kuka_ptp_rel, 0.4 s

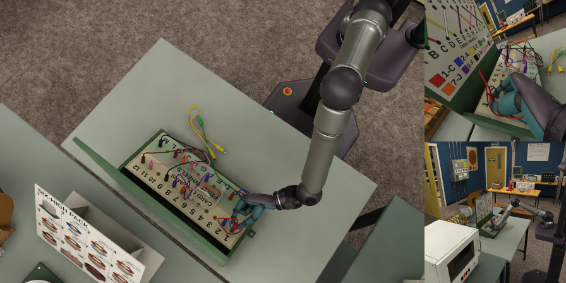R joints -9 70 11 78 68 -62 36, 747 28 955, 89 -3 -45, -4 -100 -1, 0, tips 15 37 124, 15 60 126, 7 45 64, -10 43 57, -22 42 52. Torso joints 789. Base. Camera 913 64 2192, -25 -20 -95, -60 80 -1

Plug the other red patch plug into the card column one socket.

PTP_REL {A1 0.19, A2 0.01, A3 -0.04, A4 0.01, A5 -0.41, A6 0.48, A7 0.22}
GRIP(0.3)
